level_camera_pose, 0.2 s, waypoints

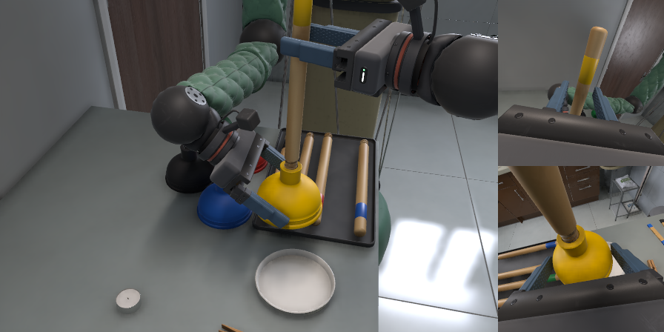R 61 491 558, 78 59 -19, -23 0 -97, 106. L 67 231 558, -82 4 56, 57 0 82, 46. Camera 632, 0 61 79, 100 0 0
R515623390578559481477500403106 L517558390418504556557500582046

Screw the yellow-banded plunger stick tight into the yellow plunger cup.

R515623389578559481476500403096 L517553389418518555556500583046
